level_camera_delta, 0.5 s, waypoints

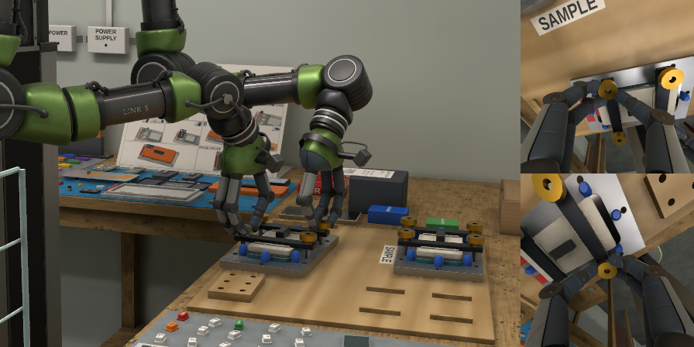R -16 349 1313, 1 100 0, -70 1 -71, 16, tips 0 -20 144, 12 10 145, -12 16 147. L 109 348 1362, 0 100 0, -60 0 -80, 13, tips 0 19 144, 12 -17 146, -12 -7 144. Base. Camera 411, 1 20 98, 100 -3 0

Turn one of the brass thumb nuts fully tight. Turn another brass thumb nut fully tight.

R499497502500501500508t500495501i500505500m500505500 L503496496500500500508t500505501i500496501m500495501 B500500500
